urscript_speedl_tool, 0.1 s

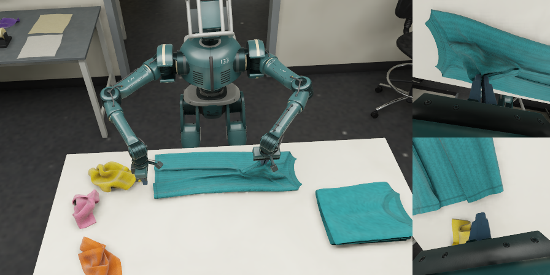R -331 1424 1137, 0 100 1, 3 1 -100, 0. L 202 1361 1185, -1 94 34, -100 0 -4, 5. Base. Camera 2281, -3 71 70, 100 4 0

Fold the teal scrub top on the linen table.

speedl(in_tool([0.000, 0.000, 0.000, 0.00, 0.00, 0.00]), a=5) # right
rq_move(255) # right
speedl(in_tool([0.000, 0.000, 0.000, 0.00, 0.00, 0.00]), a=5) # left
rq_move(255) # left
set_base([0.000, 0.000, 0.00])
